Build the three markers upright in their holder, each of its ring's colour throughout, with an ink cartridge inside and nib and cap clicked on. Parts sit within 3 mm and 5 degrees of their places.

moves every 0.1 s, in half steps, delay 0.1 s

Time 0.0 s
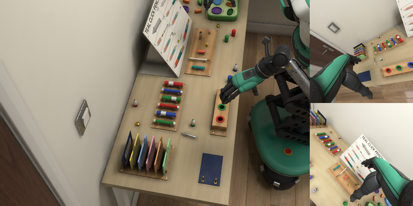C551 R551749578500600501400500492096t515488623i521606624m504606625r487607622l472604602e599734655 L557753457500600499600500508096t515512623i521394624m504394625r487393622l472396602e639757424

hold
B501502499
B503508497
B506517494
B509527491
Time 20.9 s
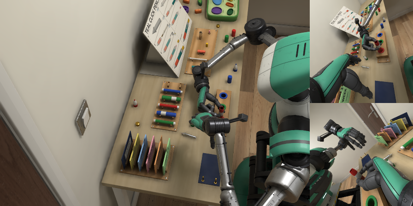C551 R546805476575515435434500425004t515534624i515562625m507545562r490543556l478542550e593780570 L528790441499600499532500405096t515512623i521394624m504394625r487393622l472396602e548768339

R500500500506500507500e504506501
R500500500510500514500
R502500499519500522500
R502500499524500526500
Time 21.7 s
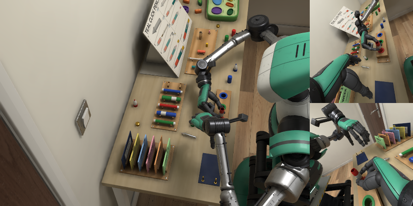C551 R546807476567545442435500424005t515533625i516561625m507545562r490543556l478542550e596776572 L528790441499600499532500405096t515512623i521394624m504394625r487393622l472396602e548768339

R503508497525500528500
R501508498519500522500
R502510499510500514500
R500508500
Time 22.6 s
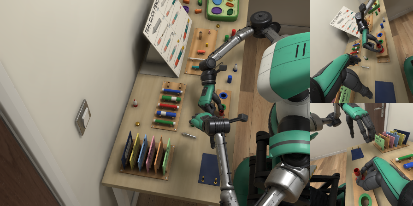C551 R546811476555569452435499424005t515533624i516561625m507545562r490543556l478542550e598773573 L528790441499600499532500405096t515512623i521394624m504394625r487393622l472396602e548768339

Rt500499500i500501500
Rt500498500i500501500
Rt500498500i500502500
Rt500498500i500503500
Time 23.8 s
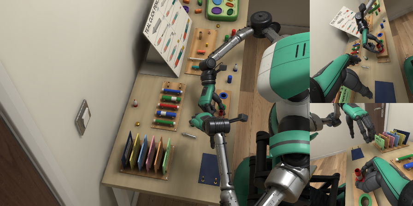C551 R546811476555569452435499424015t515525625i515568626m507544573r490541563l478540556e598773573 L528790441499600499532500405096t515512623i521394624m504394625r487393622l472396602e548768339

R502484499502500499500m500500501l500500502
R499472502r500499501
R495464504501498502500r500499501
R487458506502494508500l501500501
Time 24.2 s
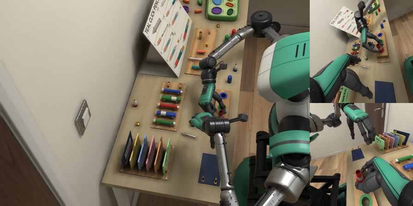C551 R546808476555569453435500424019t515523625i515571626m507544574r490541565l478540559e598772573 L528790441499600499532500405096t515512623i521394624m504394625r487393622l472396602e548768339

R477462508506492513500
R462472513510488520500
R451486518513484525500
R446494522516482529500
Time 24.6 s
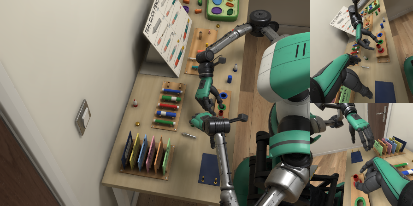C551 R542801478551575458439497421019t515523625i515571626m507544574r490540566l479540560e594770573 L528790441499600499532500405096t515512623i521394624m504394625r487393622l472396602e548768339

R442500523517482532500
R442502523516480533500
R442502523516480533500e467490485
R443506525517480532500e469488486
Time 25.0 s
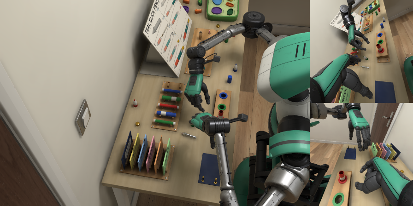C551 R530801483538588473451494413020t515523625i515571626m507544574r490540566l479540560e587770570 L528790441499600499532499405096t515512623i521394624m504394625r487393622l472396602e548768339

R443506525518480534500
R444510524516480533500
R442508523516480533500
R444512522516482533500
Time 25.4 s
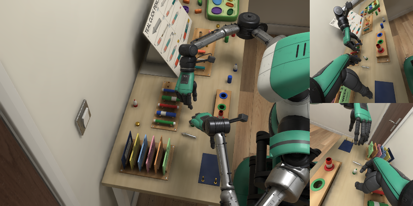C551 R517803488520597488465495406020t515523625i515571626m507544574r490540566l479540560e581768567 L528790441499600499532499405096t515512623i521394624m504394625r487393622l472396602e548768339

R448516523516482533500
R458520520514484527500
R467522516512488521500
R477518508508492514500
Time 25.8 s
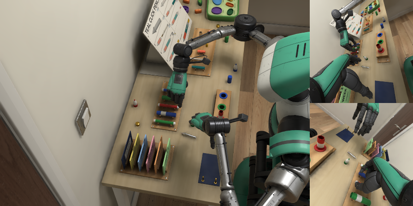C551 R506806493499600499478499402020t515523625i515571626m507544574r490540566l479540560e577769564 L528790441499600499532500405096t515512623i521394624m504394625r487393622l472396602e548768339

R487514506
R495508504501498504500
hold
hold
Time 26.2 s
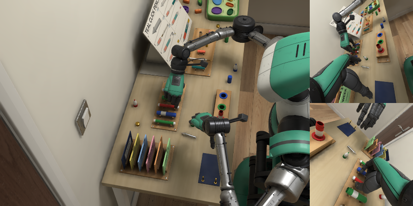C551 R502809495492600502482501402020t515523625i515571626m507544574r490540566l479540560e576770564 L528790441499600499532500405096t515512623i521394624m504394625r487393622l472396602e548768339

hold
R501514498t500506500i500494500e502498501
R501528498
R502536499t500506500i500493500
R502532499t500506500i500493500
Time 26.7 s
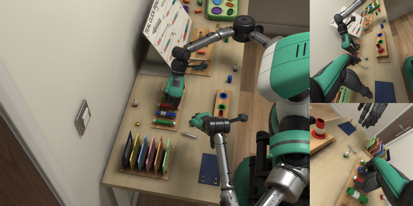C551 R502812495492600502482501402014t515527625i515567626m507544574r490540566l479540560e576770564 L528790441499600499532500405096t515512623i521394624m504394625r487393622l472396602e548768339

R500522500t500505500i501493500
R500510500t500505500i501493500
R500504500t500506500i501493500
Rt500501500
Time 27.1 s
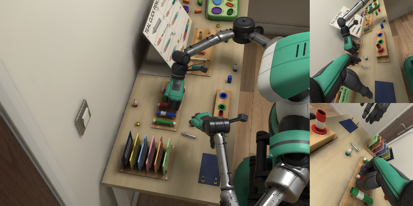C551 R502817495492600502482501402004t515532625i516559626m507544574r490540566l479540560e577772564 L528790441499600499532499405096t515512623i521394624m504394625r487393622l472396602e548768339

Rt500506498i501493497m500500499r500500499
Rt501513495i502487494m500500497r500500497l500500497
Rt502518494i503484493
R500500500498500501500t501512496i502490496m500500497r500500497
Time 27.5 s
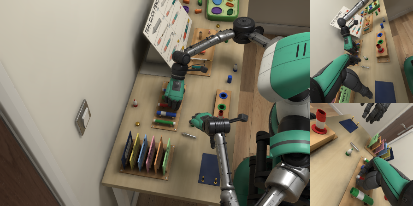C551 R502817494492600502482501402002t515533625i516556626m507544573r490540565l479540559e577772564 L528790441499600499532500405096t515512623i521394624m504394625r487393622l472396602e548768339

Rt501508498i501494498m500500497r500500497l501501498
Rm500500497l501501498
Rt501507498i501493498m500500497r500500497l500501498
Rm500500497r500500497l500500498
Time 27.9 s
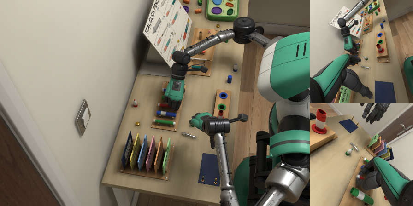C551 R502817495492600502482500402002t515534624i516557626m507544569r490540561l479540556e577772564 L528790441499600499532500405096t515512623i521394624m504394625r487393622l472396602e548768339

hold
R500496500m500500497r500501498l500501498
R500488500
R502476499499502498500
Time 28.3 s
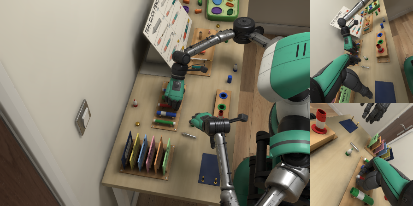C551 R502817495492600502482500402002t515534624i516557626m507544566r490540559l479541553e577772564 L528790441499600499532500405096t515512623i521394624m504394625r487393622l472396602e548768339

R504464499499502496500r499502499
R505454496495502491500
R507448496492504486500
R509450495490508478500
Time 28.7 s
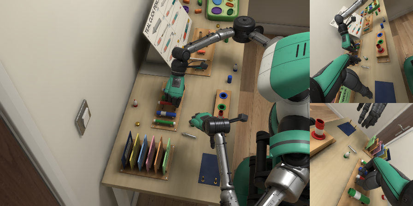C551 R503811494495600500481499402002t515534624i516557626m507544565r490542557l478542552e576770564 L528790441499600499532500405096t515512623i521394624m504394625r487393622l472396602e548768339

R515452494487508470500e485486492
R518456491484510467500e485486492
R520456490484510465500e490490494
R523460492484510465500e493494496
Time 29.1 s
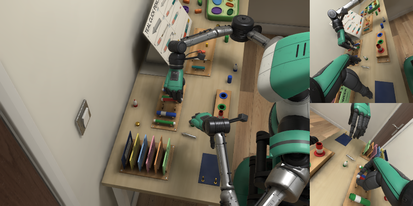C551 R506801493513599492475495403002t515534624i516557626m507544565r490542557l478542552e574768563 L528790441499600499532499405096t515512623i521394624m504394625r487393622l472396602e548768339

R524462491484510465500
R526464489484510465500
R528466488484510465500
R530468487484512465500
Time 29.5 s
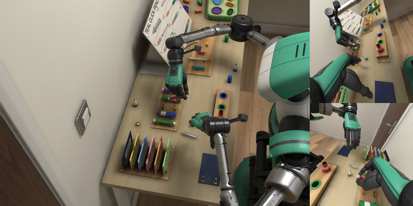C551 R512793490535591479466492406002t515534624i516557626m507544565r490542557l478542552e573767562 L528790441499600499532499405096t515512623i521394624m504394625r487393622l472396602e548768339

R532470487484512465500
R534472486484510465500
R535474486484510465500
R535476486484510465500
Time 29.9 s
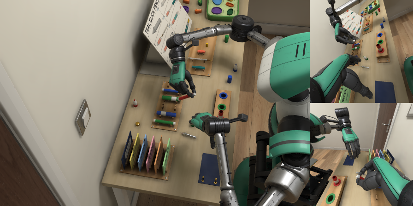C551 R519786487553578466457491410002t515534624i516557626m507544565r490542557l478542552e574768563 L528790441499600499532500405096t515512623i521394624m504394625r487393622l472396602e548768339

R537478485484510465500e523504514
R539480485484510465500
R539482485484512465500
R541484484482512466500
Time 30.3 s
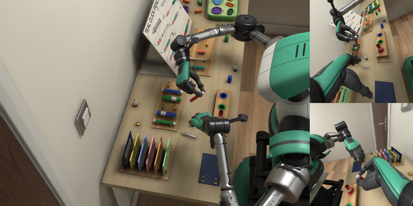C551 R527781484567558455448493415002t515534624i516557626m507544565r490542557l478542552e578770565 L528790441499600499532499405096t515512623i521394624m504394625r487393622l472396602e548768339

R541484484482510466500e535520515
R543486484484510465500e537530512
R543490484484510465500e539532512
R543496484484510467500e541532511
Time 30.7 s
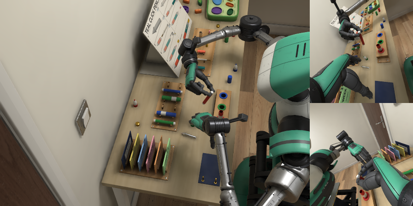C551 R535777480575535444441497420002t515534624i516557626m507544565r490542557l478542552e585774568 L528790441499600499532500405096t515512623i521394624m504394625r487393622l472396602e548768339

R539500485485510469500t501508497i501492497e540528509
R532506487489508474500t501508498e535524507
R524512489491506482500e528520503
R515514494495502489500i501493498e517516501
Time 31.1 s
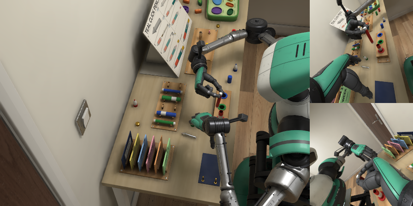C551 R543776477576513436435503424002t515534624i516557625m507544565r490542557l478542552e593779570 L528790441499600499532500405096t515512623i521394624m504394625r487393622l472396602e548768339

R508514498e510514499
R502510499e504512499
hold
hold
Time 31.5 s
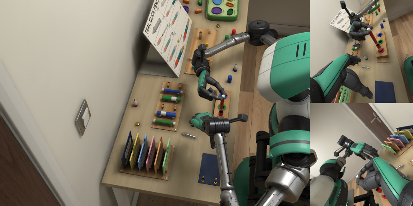C551 R545778476576508435435504424002t515534624i516558626m507544565r490542557l478542552e596782570 L528790441499600499532500405096t515512623i521394624m504394625r487393622l472396602e548768339

hold
R502500499
R502504499498500499500
R502510501495500497500
R501512502495500497500e505518496
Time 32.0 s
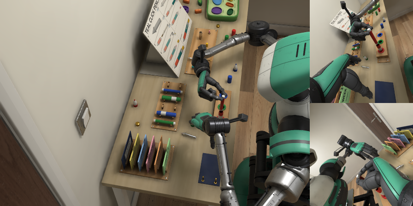C551 R545779476576507435435504424002t515534624i516558626m507544565r490542557l478542552e596783570 L528790441499600499532500405096t515512623i521394624m504394625r487393622l472396602e548768339

R501512502
R500512500
R500512500
R500512500
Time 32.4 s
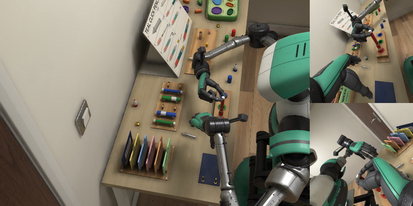C551 R546781476576505435435503424002t515534624i516558626m507544565r490542557l478542552e596785570 L528790441499600499532499405096t515512623i521394624m504394625r487393622l472396602e548768339

R500508500
hold
hold
hold
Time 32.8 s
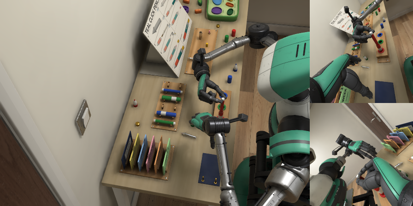C551 R545783476576505435435503424002t515534624i516558626m507544565r490542557l478542552e596786569 L528790441499600499532500405096t515512623i521394624m504394625r487393622l472396602e548768339

R500510500e503512497
R500522500e507520494
R500538500e508528492
R500546500
R502554499
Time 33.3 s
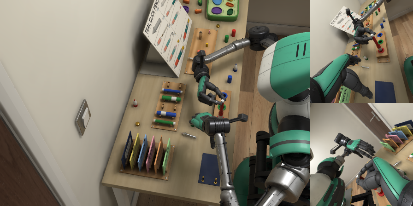C551 R545787476576505435435503424002t515534624i516558626m507544565r490542557l478542552e597789568 L528790441499600499532500405096t515512623i521394624m504394625r487393622l472396602e548768339

R500552500
R500548500
R500540500500502500500
R500526500
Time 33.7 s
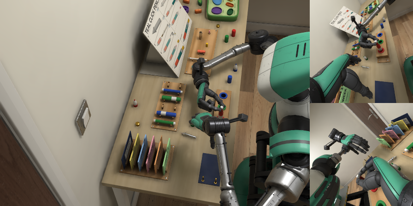C551 R545797476576505435435503424002t515534624i516558626m507544565r490542557l478542552e598793567 L528790441499600499532500405096t515512623i521394624m504394625r487393622l472396602e548768339

R500514500
R500506500
hold
Ri501491497
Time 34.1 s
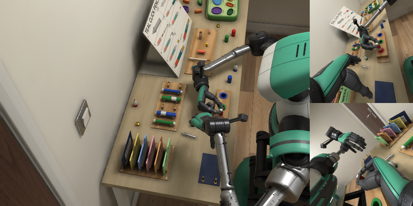C551 R545801476575505434434503425002t516534624i516557626m507544565r490542557l478542552e598795566 L528790441499600499532500405096t515512623i521394624m504394625r487393622l472396602e548768339

Rt500510497i501490497m500501499l500500499
R500500500t500511496i501488496r500501499
Rt500506498i501494498r500500499
R500498500t500499500i501500500m500499501r500499500l500500501
Ri500502500r500500501
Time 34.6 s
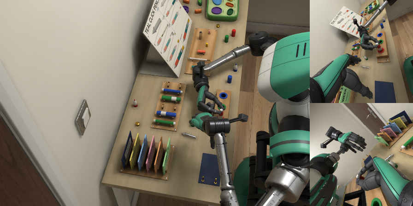C551 R545801476575505434434503425002t516533624i516557626m507545564r490543557l478542552e598795566 L528790441499600499532500405096t515512623i521394624m504394625r487393622l472396602e548768339

Rt500499500i500502500
Rt500498500i499503500
Rt500497500i500503500
Rt500494500i499507500m500500502r500500502l501499502
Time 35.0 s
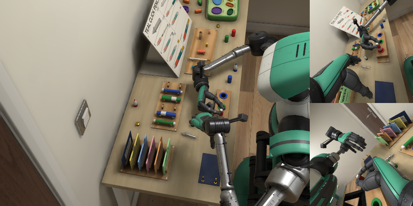C551 R545801476575505434434503425005t516532625i516559626m507544565r490543558l478542553e598795566 L528790441499600499532499405096t515512623i521394624m504394625r487393622l472396602e548768339

Rt499497500r500500503l500499503
Rm499500507r500498505l501498505
R500498500r500499504l501498503
R500492500t500495500i500506500l501499503
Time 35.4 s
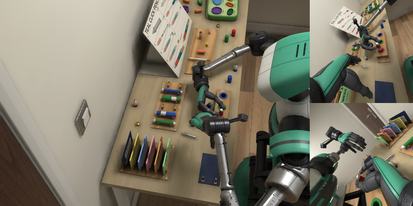C551 R545801476575505434434503425012t516527625i515566626m507544568r490542561l478540556e598794566 L528790441499600499532500405096t515512623i521394624m504394625r487393622l472396602e548768339

R500484500t500493500i500506500m500500502r500500502
R499476502501498504500m500500502r500500502l500500502
R493472506502498508500
R486472510506496515500r500499501
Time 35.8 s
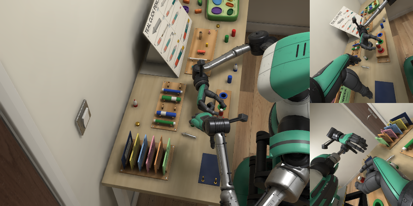C551 R545798476575506435434502425021t515522625i515572626m506544573r490541564l479539559e598794567 L528790441499600499532500405096t515512623i521394624m504394625r487393622l472396602e548768339

R479476512510494522500m500500501r500499501
R471482516514494527500
R468490519515492531500
R469496521516492533500
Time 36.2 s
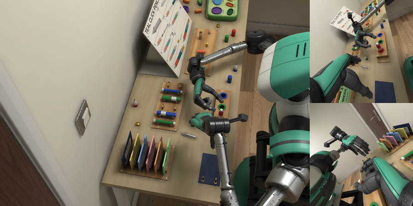C551 R541794479576520438437498422022t515521625i515573626m506544574r490540566l478539560e594792566 L528790441499600499532500405096t515512623i521394624m504394625r487393622l472396602e548768339

R469498521516492535500e470482496
R467498522516492535500
R469498521518492534500
R468500519518492534500
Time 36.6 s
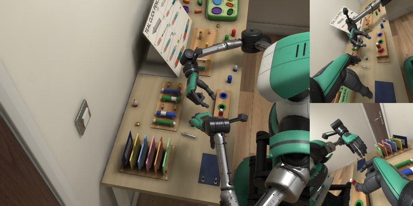C551 R534795483571544446443493418022t515520625i515573626m506543574r490540566l478539560e588789565 L528790441499600499532499405096t515512623i521394624m504394625r487393622l472396602e548768339

R469500521516492535500
R471500521516490535500
R471502521516490535500
R470504519518492534500
